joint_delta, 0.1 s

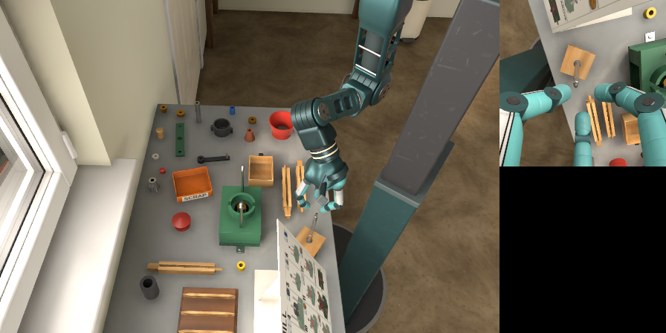R joints -83 -19 131 42 -104 102, 30 199 217, 0 7 -100, 99 -12 -1, 30, tips 0 -23 152, 20 12 153, -20 12 153. Torso joints 841. Base. Camera -158 759 1042, 36 -52 -78, -80 -60 3

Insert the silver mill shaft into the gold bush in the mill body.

R474496487473564608499i500500500m501500500 B500500500
